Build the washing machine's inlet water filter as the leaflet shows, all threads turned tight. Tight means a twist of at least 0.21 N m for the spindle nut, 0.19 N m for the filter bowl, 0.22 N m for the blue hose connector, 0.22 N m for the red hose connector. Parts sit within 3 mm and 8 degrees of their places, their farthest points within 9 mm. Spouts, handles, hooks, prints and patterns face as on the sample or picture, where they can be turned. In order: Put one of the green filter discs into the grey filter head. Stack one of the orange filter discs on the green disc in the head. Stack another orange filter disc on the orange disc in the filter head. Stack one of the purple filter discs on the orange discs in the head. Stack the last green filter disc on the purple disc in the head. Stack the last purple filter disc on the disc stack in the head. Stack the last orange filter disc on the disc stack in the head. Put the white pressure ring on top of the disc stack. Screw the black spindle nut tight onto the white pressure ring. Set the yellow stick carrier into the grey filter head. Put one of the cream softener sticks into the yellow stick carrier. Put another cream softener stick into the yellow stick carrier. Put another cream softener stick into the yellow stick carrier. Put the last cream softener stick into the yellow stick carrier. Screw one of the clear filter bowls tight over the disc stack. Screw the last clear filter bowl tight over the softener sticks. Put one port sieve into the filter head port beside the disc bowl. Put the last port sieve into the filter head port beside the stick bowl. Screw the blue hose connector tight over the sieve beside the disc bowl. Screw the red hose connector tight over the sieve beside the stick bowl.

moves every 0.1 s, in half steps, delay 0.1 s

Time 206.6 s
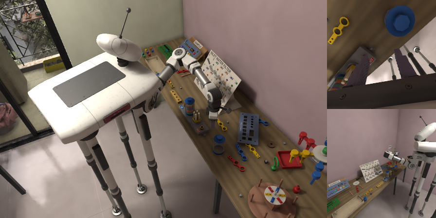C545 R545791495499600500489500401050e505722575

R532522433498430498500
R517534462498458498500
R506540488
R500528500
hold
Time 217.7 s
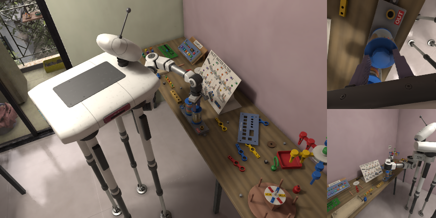C545 R523798540500600500451500413044e458741602

R500500500500388500500
R500500500498388500500e498486498
R500500500498388500500
R500500500500388498500
R500500500500386498500
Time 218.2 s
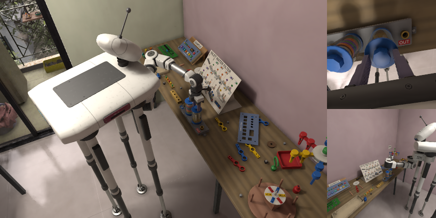C545 R523798540500600500552500414044e457736601

R500500500498386500500
R500500500498388500500e500482496
R500500500500388500500
R500500500500396500500
R500500500498434500500
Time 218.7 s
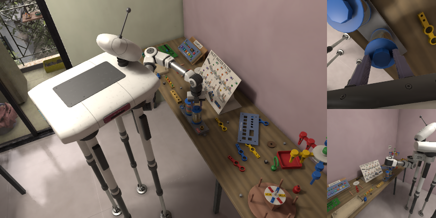C545 R523798540500600500600500503044e457729600

R502500500500476500478
hold
R500500500
hold
hold
hold
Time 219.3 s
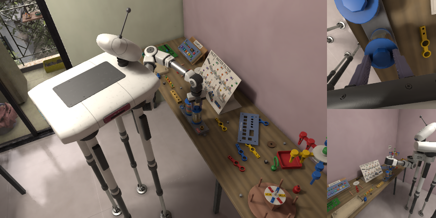C545 R523798540500600500598500522044e457727599

hold
hold
hold
hold
R500500500500508500500
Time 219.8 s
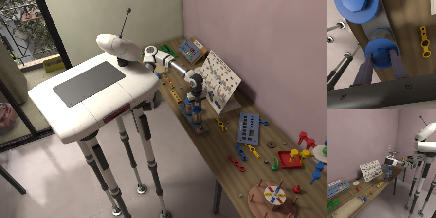C545 R523798540500600500598500522033e457727599

R500500500500548500500
R500500500500590500500
R500500500500608500500e498532508
R500500500500612500500
R500500500502612500500
